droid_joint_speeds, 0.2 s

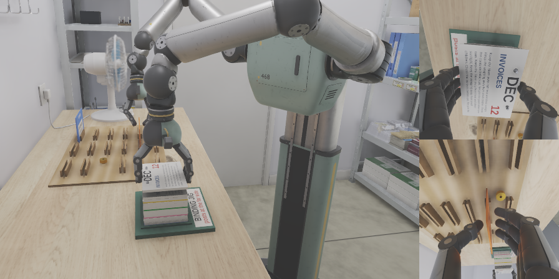R joints 1 126 -35 122 -26 25 -26, 381 -453 103, 18 29 -94, -85 52 0, 21, tips 0 -20 145, 23 19 147, 0 19 146, -23 18 147. L joints 112 -1 -123 73 -65 31 -47, 592 -1 114, -1 1 -100, 86 -51 -2, 100, tips 0 60 145, 23 -58 147, 0 -58 147, -23 -58 147. Torso joints 774. Base. Camera 1026 614 485, -65 -68 -34, -73 68 3

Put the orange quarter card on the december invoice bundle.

[0.01, 0.00, -0.01, 0.01, 0.00, 0.00, 0.00, 0.90, 0.000, 0.007, 0.000, 0.000, -0.008, 0.000, 0.000, -0.007, 0.000, 0.000, -0.008, 0.002, -0.04, 0.00, 0.00, 0.01, 0.02, -0.04, 0.02, 0.32, 0.000, 0.000, 0.000, 0.000, 0.000, 0.000, 0.000, 0.000, 0.000, 0.000, 0.000, 0.000, 0.000, 0.000, 0.000, 0.00]
